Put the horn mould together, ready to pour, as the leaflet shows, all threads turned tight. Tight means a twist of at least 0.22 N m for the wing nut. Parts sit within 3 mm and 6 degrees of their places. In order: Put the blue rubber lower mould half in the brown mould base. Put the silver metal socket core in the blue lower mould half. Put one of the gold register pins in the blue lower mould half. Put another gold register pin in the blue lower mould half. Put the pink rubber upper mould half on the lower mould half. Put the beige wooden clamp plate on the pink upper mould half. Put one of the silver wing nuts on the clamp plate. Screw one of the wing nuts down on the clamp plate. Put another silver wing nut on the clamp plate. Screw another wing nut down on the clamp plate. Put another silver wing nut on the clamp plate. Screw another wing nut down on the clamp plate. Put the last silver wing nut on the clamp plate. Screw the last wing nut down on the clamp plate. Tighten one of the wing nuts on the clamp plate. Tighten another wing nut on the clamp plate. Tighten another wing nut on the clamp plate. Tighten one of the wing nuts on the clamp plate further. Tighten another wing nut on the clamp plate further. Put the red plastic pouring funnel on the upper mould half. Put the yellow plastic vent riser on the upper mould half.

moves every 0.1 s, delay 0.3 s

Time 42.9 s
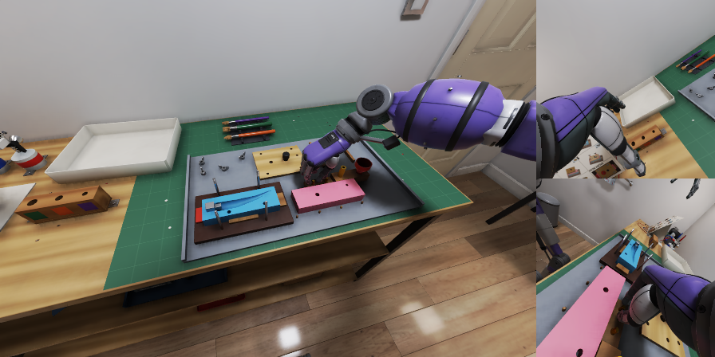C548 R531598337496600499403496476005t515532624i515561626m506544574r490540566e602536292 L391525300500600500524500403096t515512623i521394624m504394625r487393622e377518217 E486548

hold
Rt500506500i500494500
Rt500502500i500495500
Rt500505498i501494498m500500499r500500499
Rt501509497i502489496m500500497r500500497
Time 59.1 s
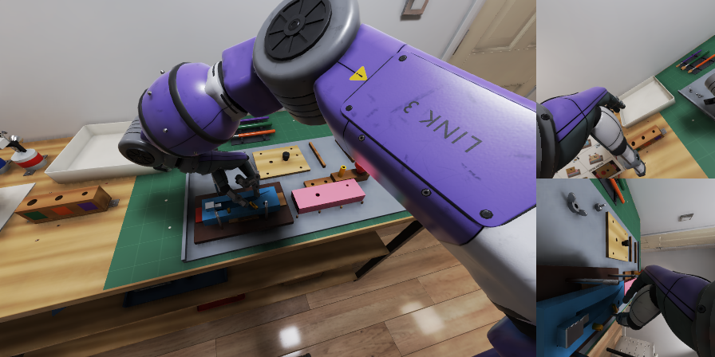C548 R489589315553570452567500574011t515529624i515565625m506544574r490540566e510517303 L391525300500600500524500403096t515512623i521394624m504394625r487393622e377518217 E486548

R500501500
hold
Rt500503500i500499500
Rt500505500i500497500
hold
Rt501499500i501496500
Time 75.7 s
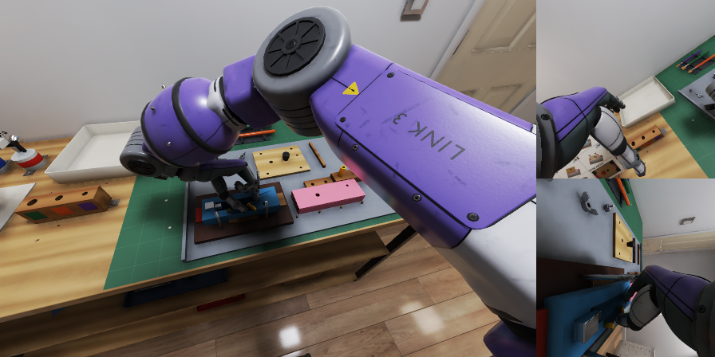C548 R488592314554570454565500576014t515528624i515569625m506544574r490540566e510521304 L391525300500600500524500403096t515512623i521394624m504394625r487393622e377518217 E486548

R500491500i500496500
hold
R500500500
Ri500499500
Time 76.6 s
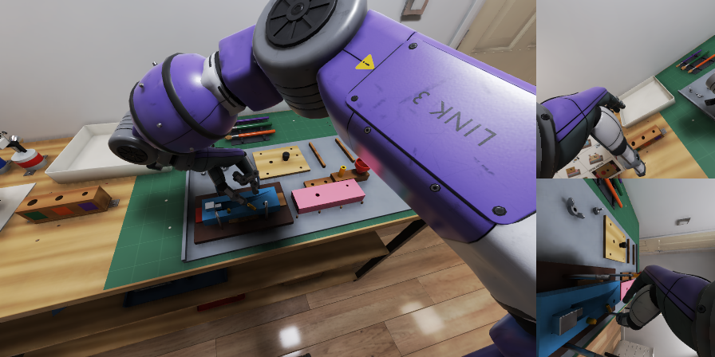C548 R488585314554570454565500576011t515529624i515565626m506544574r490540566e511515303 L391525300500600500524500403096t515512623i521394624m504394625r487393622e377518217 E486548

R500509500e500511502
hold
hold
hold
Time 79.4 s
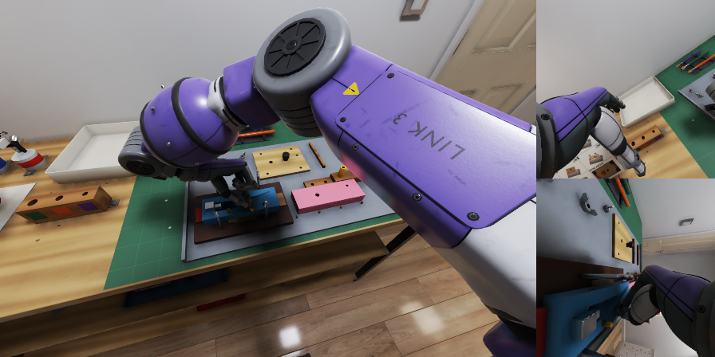C548 R488591314555570454564500577000t512539623i517547624m506544567r490541559e510521304 L391525300500600500524500403096t515512623i521394624m504394625r487393622e377518217 E486548

Rt503490501i498517500m500500506r500499505
Rt502493501i498513500m500500502
Rt500498500i498508500m500500501
Ri499505500
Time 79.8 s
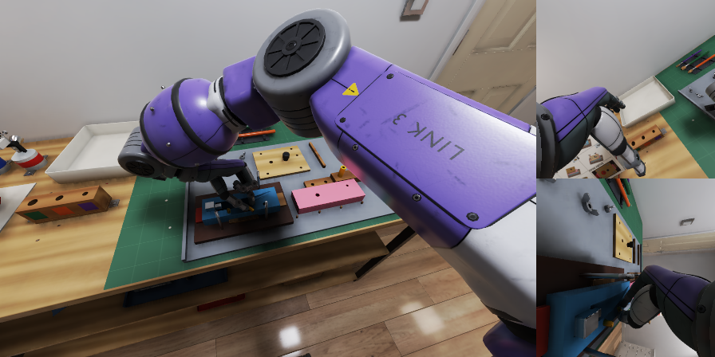C548 R488592314555570454564500577004t514531624i516558625m506544572r490540564e510522304 L391525300500600500524500403096t515512623i521394624m504394625r487393622e377518217 E486548

R500498500t500501500
R500491500i500498500
R500485500e501485498
R500483500t500501500i500497500e499482497
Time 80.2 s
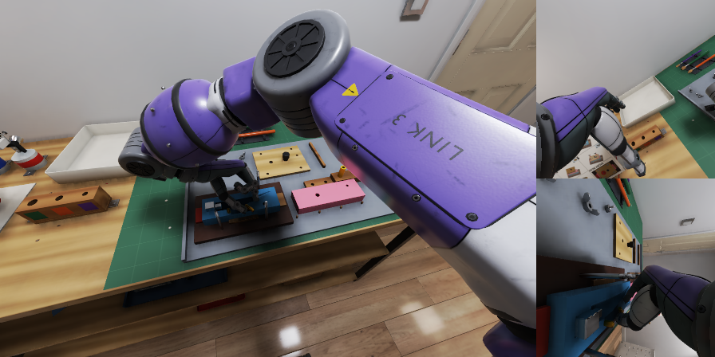C548 R488592314555570454564500577013t515528624i515568625m506544574r490540566e510522304 L391525300500600500524500403096t515512623i521394624m504394625r487393622e377518217 E486548

R500485500e500486497
R500492500
R500498500
hold
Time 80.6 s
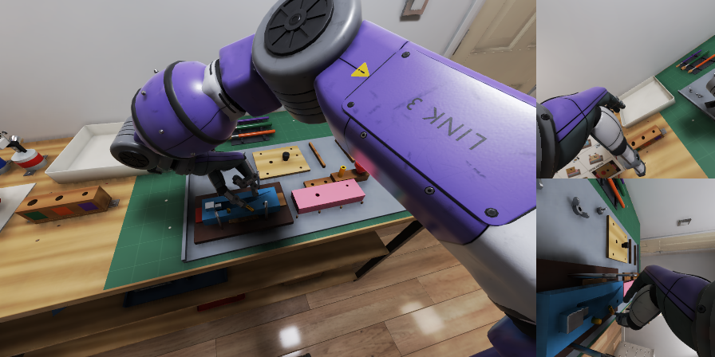C548 R488586314554570454564500577011t515528624i515566625m506544574r490540566e510517303 L391525300500600500524500403096t515512623i521394624m504394625r487393622e377518217 E486548

hold
R497508498500498500500
R495515497500497500500
R496517498e496517501
R499516499500499500500e501517503
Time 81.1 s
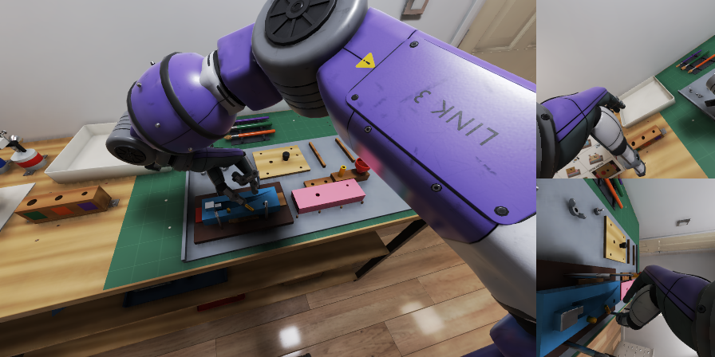C548 R488584314555570454564500577011t515529624i515566625m506544574r490540566e510515303 L391525300500600500524500403096t515512623i521394624m504394625r487393622e377518217 E486548

R501510500
hold
hold
hold
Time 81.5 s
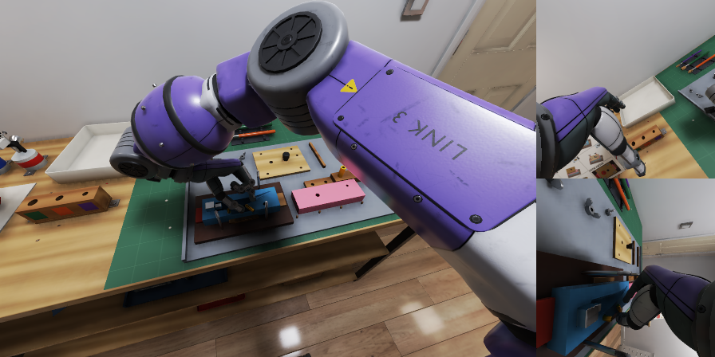C548 R487591313556570456562500579011t515529624i515566625m506544574r490540566e509521303 L391525300500600500524500403096t515512623i521394624m504394625r487393622e377518217 E486548

Rt500502500i500499500
Rt500504500i500497500
hold
Rt500504500i501496500
R500501500t500503500i501496500
Rt500503500i501496500
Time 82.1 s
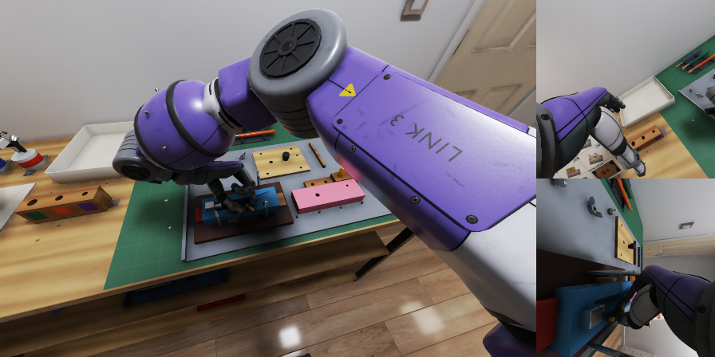C548 R487592313556570456562500579010t515530624i515565625m506544574r490540566e509522303 L391525300500600500524500403096t515512623i521394624m504394625r487393622e377518217 E486548

Rt500503500i501495500
Rt500503500i501495500
Rt500504500i501494500
Ri501492499
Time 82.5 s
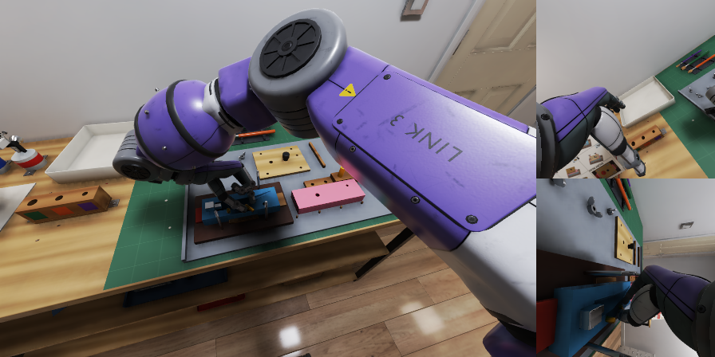C548 R487592313556570456562500579003t515535624i515563626m506544574r490540566e509522303 L391525300500600500524500403096t515512623i521394624m504394625r487393622e377518217 E486548

Rt500504500i501491499
Rt499504500i501491499
Ri501494499
Rt500503499i501492497
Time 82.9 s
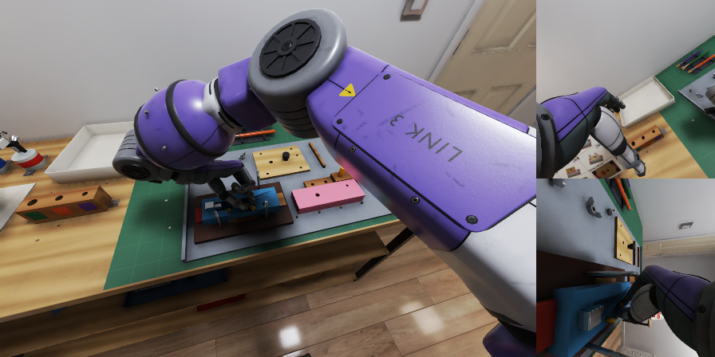C548 R487592313556570456562500579000t516539624i515561627m506544574r490540566e509521303 L391525300500600500524500403096t515512623i521394624m504394625r487393622e377518217 E486548

Rt501507497i502488495m500500498r500501498
Rt502510496i503484494m500500497r500500497
Rm500500497
Rt502507498i502489497r500500498
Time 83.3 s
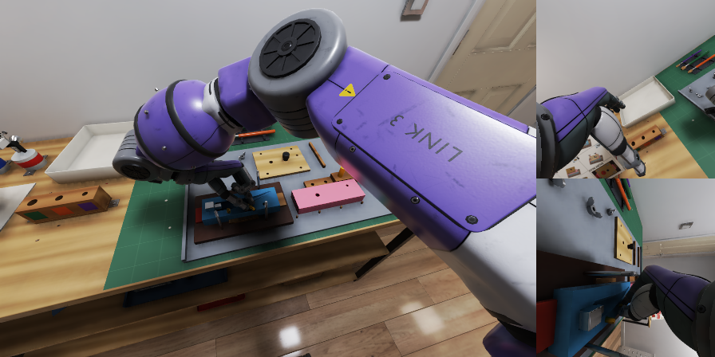C548 R487592313556570456562500579000t515541625i516558627m506544574r490540566e509521303 L391525300500600500524500403096t515512623i521394624m504394625r487393622e377518217 E486548

Rt500502499i500497499m500500501r500500501
Rt500499500i500501500m500500502
Rt500498500i500502500r500500502
Rt501498500i500502500
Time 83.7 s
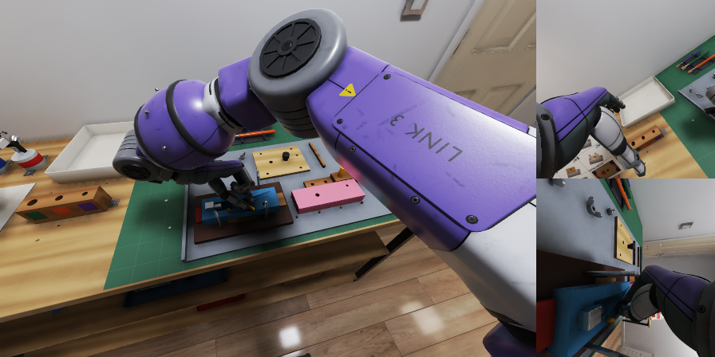C548 R487592313556570456562500579000t515541624i516556626m506544571r490540563e509521303 L391525300500600500524500403096t515512623i521394624m504394625r487393622e377518217 E486548

Rt501497500i500503500
Rt500493500i499506499
Rt500491500i499510499m500500501r500500501
Ri499510499
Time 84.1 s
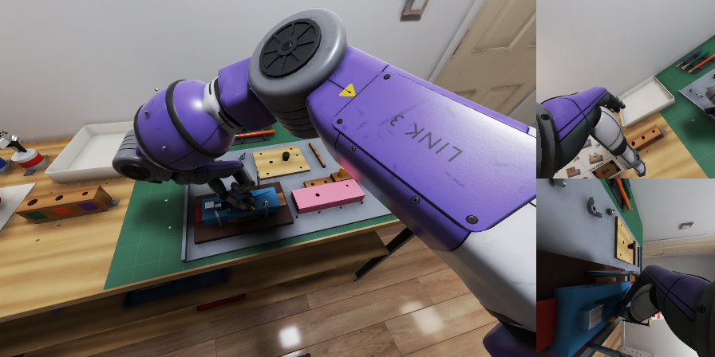C548 R487592313556570456562500579000t515539624i516558626m506544573r490540565e509522303 L391525300500600500524500403096t515512623i521394624m504394625r487393622e377518217 E486548

Ri499509500
R500499500
R500493500
R500486500i500499501e500486498
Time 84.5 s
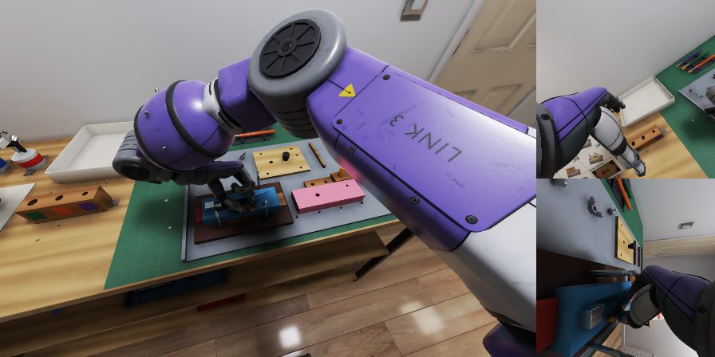C548 R487592313556570456562500579009t515531624i515565625m506544574r490540566e509522303 L391525300500600500524500403096t515512623i521394624m504394625r487393622e377518217 E486548

R500483500i500496501e499482498
R500484500e500485497
R500490500i500496500
hold
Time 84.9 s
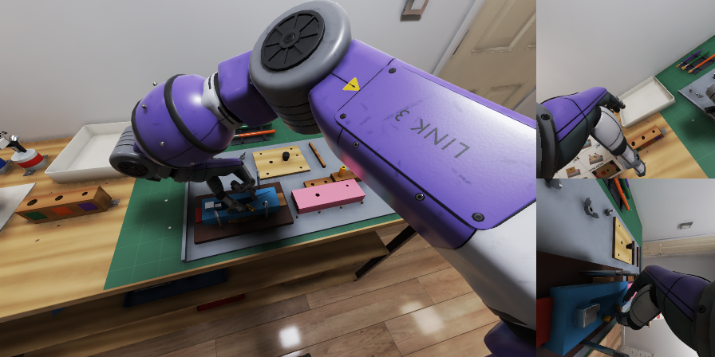C548 R487589313556570456562500579012t515529624i515570625m506544574r490540566e509519303 L391525300500600500524500403096t515512623i521394624m504394625r487393622e377518217 E486548

hold
hold
R501508501500501500500
R501516501
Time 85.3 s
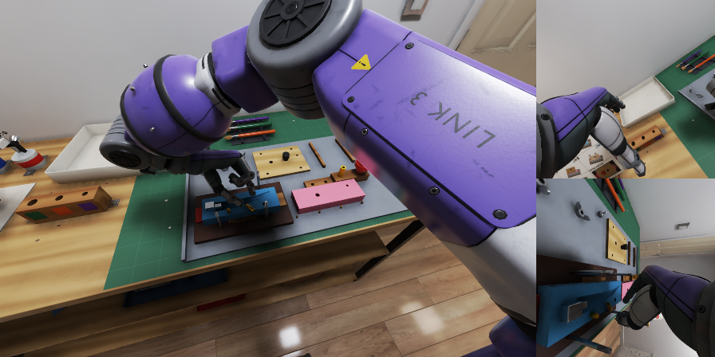C548 R487584313556570456562500579010t515529624i515565626m506544574r490540566e509515302 L391525300500600500524500403096t515512623i521394624m504394625r487393622e377518217 E486548

R501518501500501500500e499517503
R500515500e501516503
R500509500
hold
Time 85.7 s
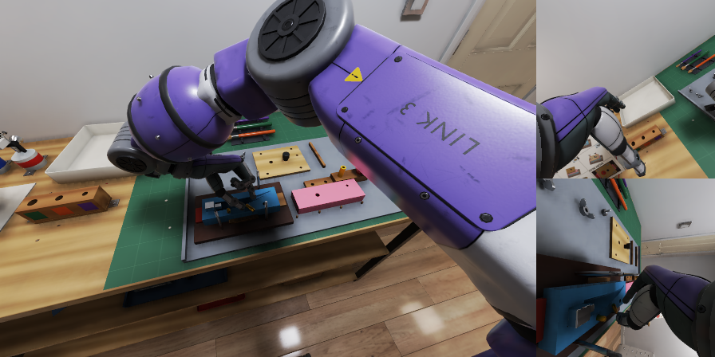C548 R487588313556570455562500578010t515529624i515565626m506544574r490540566e509517302 L391525300500600500524500403096t515512623i521394624m504394625r487393622e377518217 E486548

R500501500
hold
Rt500501501i500497500
R500501500500500500500t500503500i501494500
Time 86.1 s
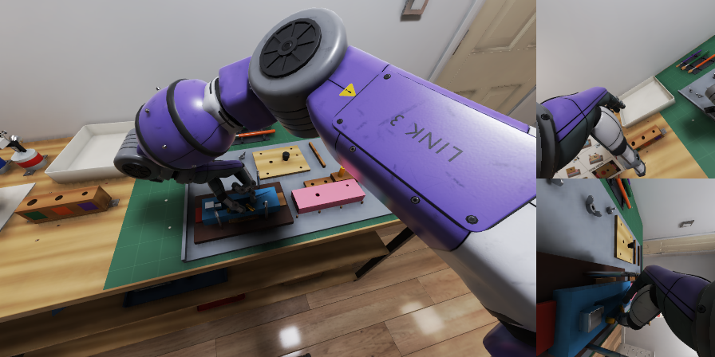C548 R487592313555570455563500578010t515529624i515565626m506544574r490540566e509521303 L391525300500600500524500403096t515512623i521394624m504394625r487393622e377518217 E486548

Rt500504500
Rt500505500i501493500
Rt500504500i501492499
Rt500504500i501491499
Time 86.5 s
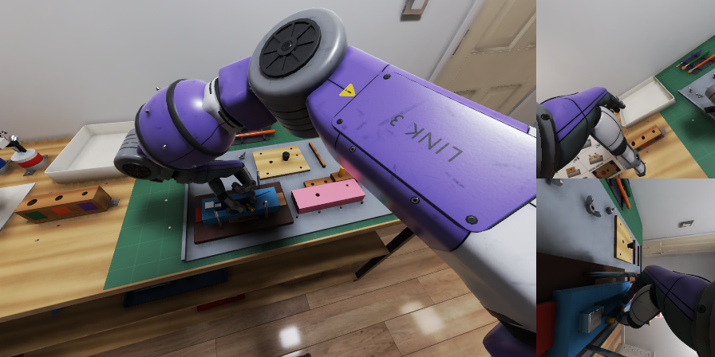C548 R487592313556570455563500578008t515531624i515563626m506544574r490540566e509521303 L391525300500600500524500403096t515512623i521394624m504394625r487393622e377518217 E486548

Rt500505500i502489499
hold
Rt500505500
Rt500505500i501492498
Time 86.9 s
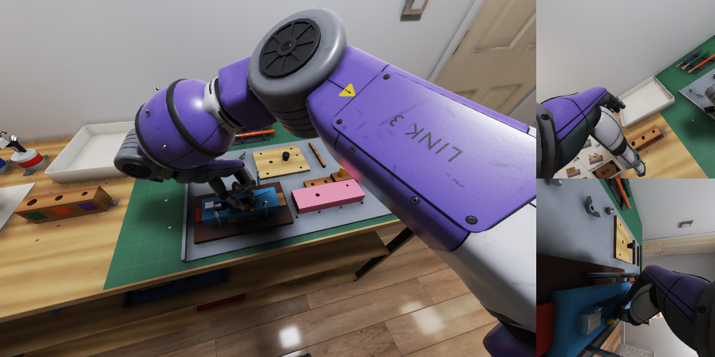C548 R487592313556570455563500578002t515536624i515560627m506544574r490540566e509521303 L391525300500600500524500403096t515512623i521394624m504394625r487393622e377518217 E486548

Rt500502499i501491498
Rt501505497i502487496m500500499r500500499
Rt501509496i503483494m500500497r500500497
Rt501509497i502488496m500500498r500500498
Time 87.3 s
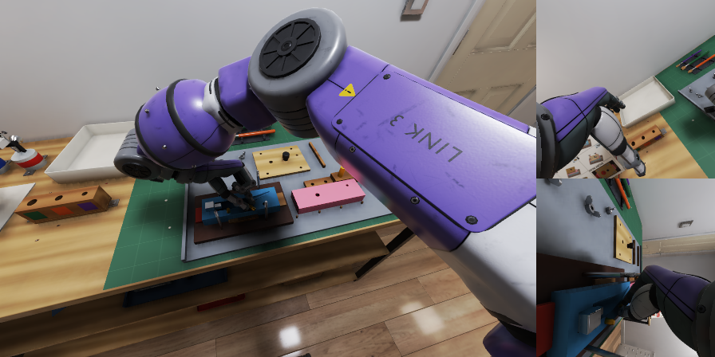C548 R487592313556570455563500578000t515540625i516558627m506544574r490540566e509521303 L391525300500600500524500403096t515512623i521394624m504394625r487393622e377518217 E486548

Rt500504500i500499500m500500501r500500501
Rt501500500i499505501
Rt502498500i499506501
Rt502497500i499505500
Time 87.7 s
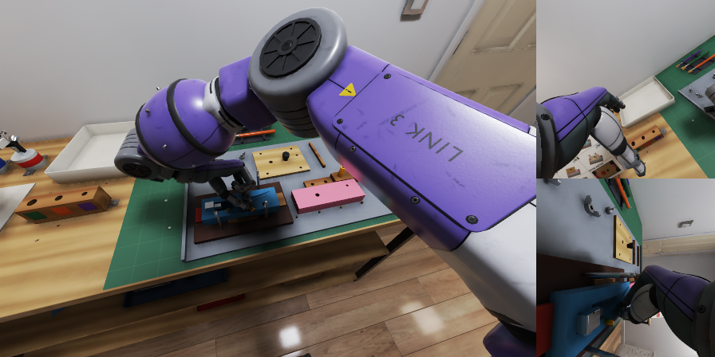C548 R487591314556570455563500578000t513539624i517552626m506544572r490540564e509521303 L391525300500600500524500403096t515512623i521394624m504394625r487393622e377518217 E486548

Rt501497500i499505500
Rt501495500i499512500
Rt501489500i498518499
Rt501492500i498518497
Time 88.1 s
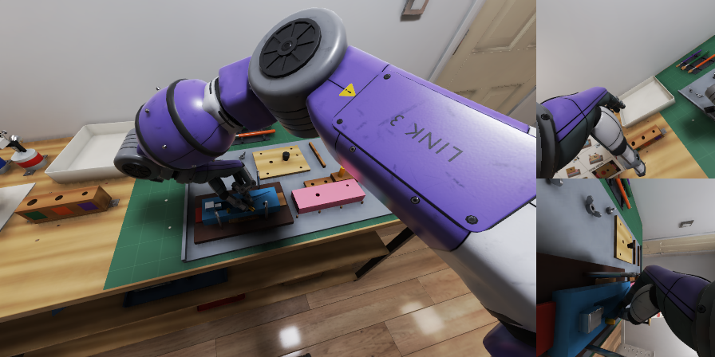C548 R487592313556570455563500578000t514536624i516555627m506544574r490540566e509521303 L391525300500600500524500403096t515512623i521394624m504394625r487393622e377518217 E486548

Rt500496500i499514497
R501499501t500501500
R500492500t500505499i501498500
R500486500t501509498i502490500m500500498r500500498e500486498
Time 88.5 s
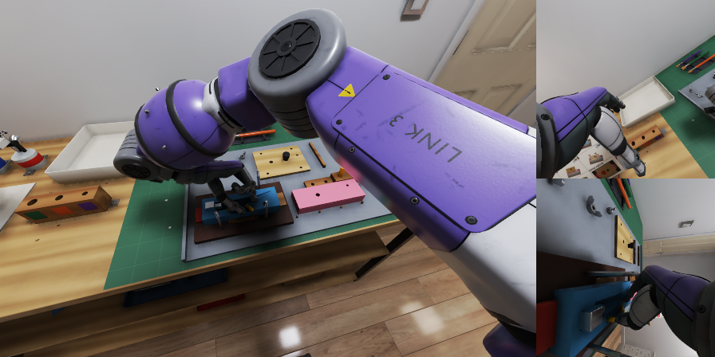C548 R487592313556570455563500578015t515527624i514571625m506544574r490540566e509522303 L391525300500600500524500403096t515512623i521394624m504394625r487393622e377518217 E486548

R500483500t501512497i502485499m500500497r500500497e499483497
R500484500t500497501i500503502m500500501r500500501e500486497
R500490500i499503502
Ri499501502
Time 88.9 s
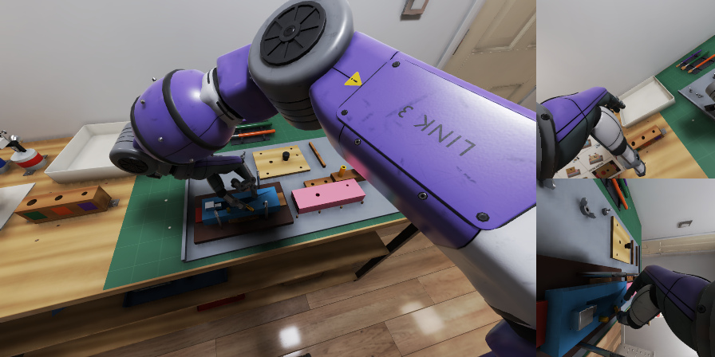C548 R487588313555570455563500578007t515534623i516568624m506544573r490540565e509519303 L391525300500600500524500403096t515512623i521394624m504394625r487393622e377518217 E486548

hold
Rt500502499i500497499
R500501499502500500500t500502500i500497500
R502502496511498504500t500504499i500496499e507497504
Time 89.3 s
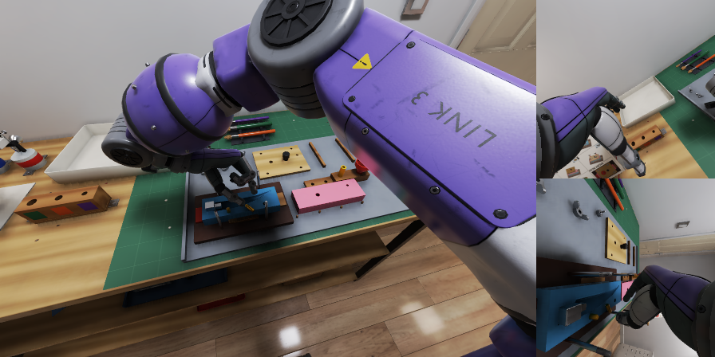C548 R487584313555570455563500578011t515529625i515568626m506544574r490540566e509515302 L391525300500600500524500403096t515512623i521394624m504394625r487393622e377518217 E486548

R505503493521496508500t501507499i501492499m500500498r500500498e518494508
R507504490530495511500t500499500i500499500m500499500r501500500e520499510
R507505489535495512500t500502499i500497499m500500499r500500499e513504507
R506505490531495511500t499496501i499503501m500500501r500500501
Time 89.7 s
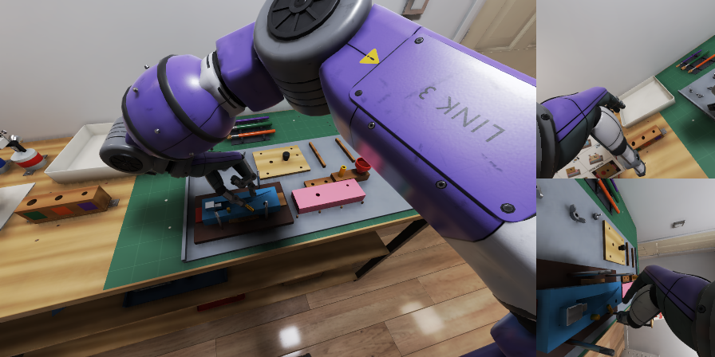C548 R488585312553577465561494579006t515532624i515563625m506544574r490540566e511514303 L391525300500600500524500403096t515512623i521394624m504394625r487393622e377518217 E486548

R504505492522496507500
R502502496511499503500
R501501499
hold
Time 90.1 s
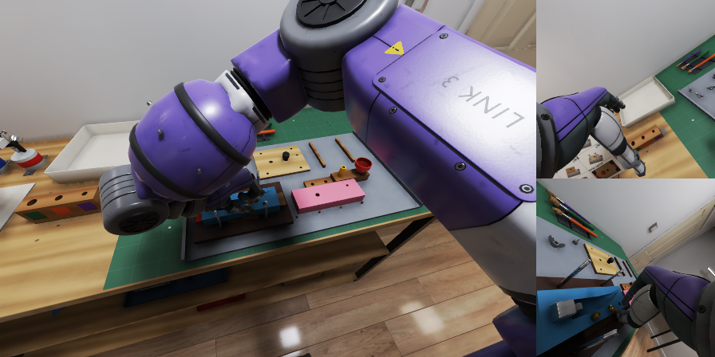C548 R490588310540591508558468575005t515533624i515561625m506544574r490540566e516514306 L391525300500600500524500403096t515512623i521394624m504394625r487393622e377518217 E486548

hold
R500504500
R500508500500501500500
R500510500
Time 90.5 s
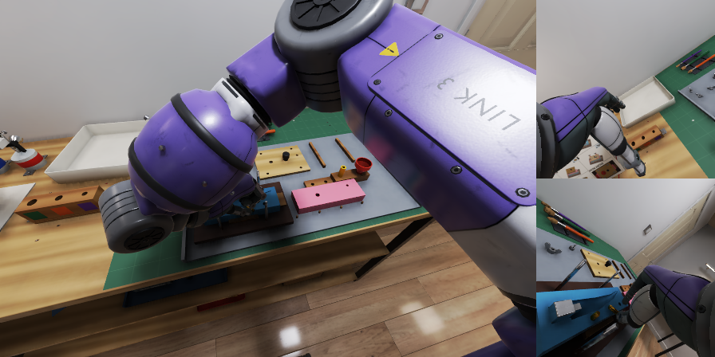C548 R490588310539591514558464573007t515531624i515563626m506544574r490540566e515514305 L391525300500600500524500403096t515512623i521394624m504394625r487393622e377518217 E486548

R499509500500501500500
R499505500500501500500
hold
hold
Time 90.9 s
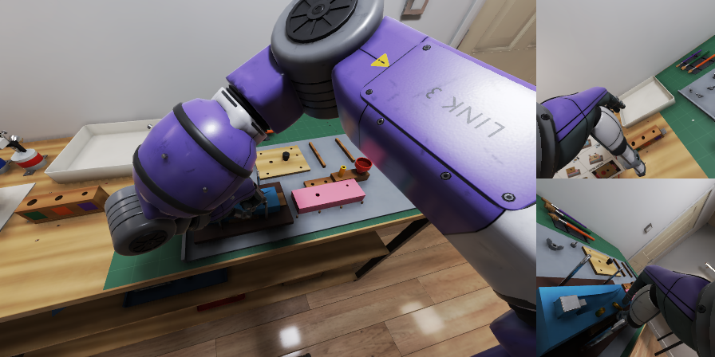C548 R490591310539591513559464572007t515531624i515563626m506544574r490540566e515516305 L391525300500600500524500403096t515512623i521394624m504394625r487393622e377518217 E486548

Rt500504500i500496500
Rt500506500i501494500
Ri501494500
Rt500505500i501494500
Rt500505500i501494500
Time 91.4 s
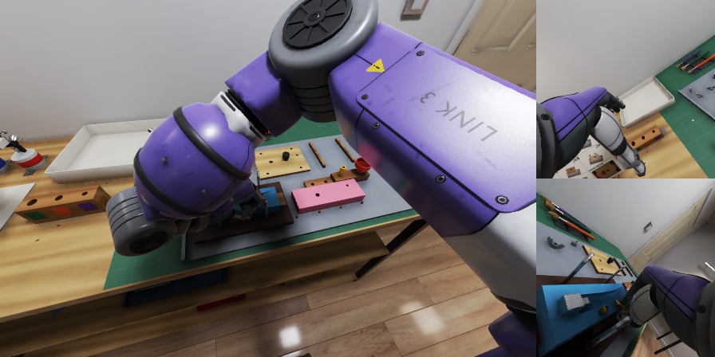C548 R490592310539591513560464572006t515532624i515562626m506544574r490540566e514517305 L391525300500600500524500403096t515512623i521394624m504394625r487393622e377518217 E486548

Rt500502499i500496499
Rt501505498i501492497m500500499r500500499
Rt501509496i502488495m500500497r500500497
Rt502511496i502491496
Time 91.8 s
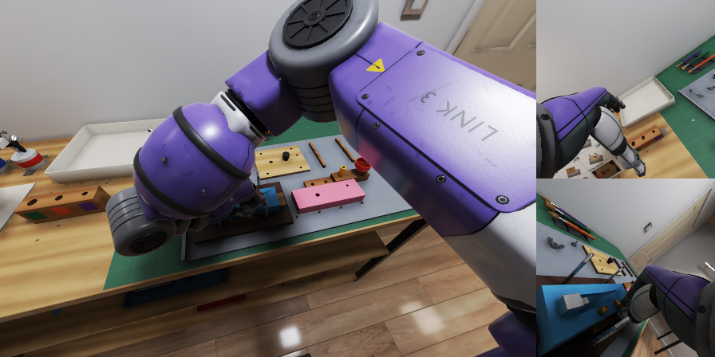C548 R490592310539591513560464572000t515537625i516557627m506544574r490540566e514517305 L391525300500600500524500403096t515512623i521394624m504394625r487393622e377518217 E486548

Rt501512496i501493496m500500497r500500497
Rt501511497m500500497r500500497
Rt501511497m500500497
Ri502490496m500500497r500500497
